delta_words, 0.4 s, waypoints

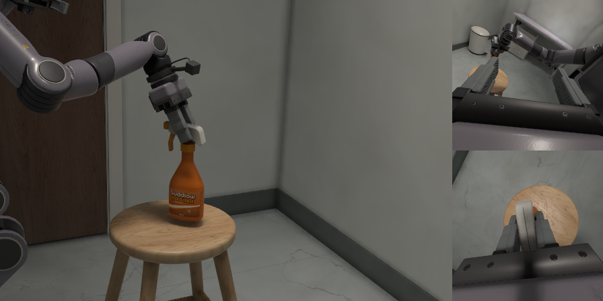R -67 435 1412, 44 89 -16, -36 1 -93, 28. L -443 187 1681, 62 7 -78, -73 -31 -61, 94. Camera 1097, 1 32 95, 100 -4 0

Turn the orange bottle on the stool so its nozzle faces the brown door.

R left 13 up 2 near 9 cw 17 close 11 L right 0
